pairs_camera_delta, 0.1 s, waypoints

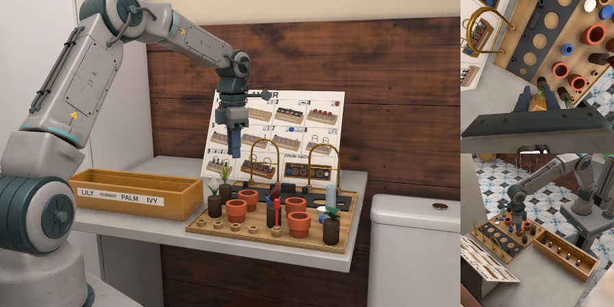R 10 -4 1136, 2 97 25, 27 23 -93, 28. Camera 427, -2 -97 -25

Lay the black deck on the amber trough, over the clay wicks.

position x=+53 y=-2 z=+8 rotation rx=+0.7 ry=+12.7 rz=+2.8
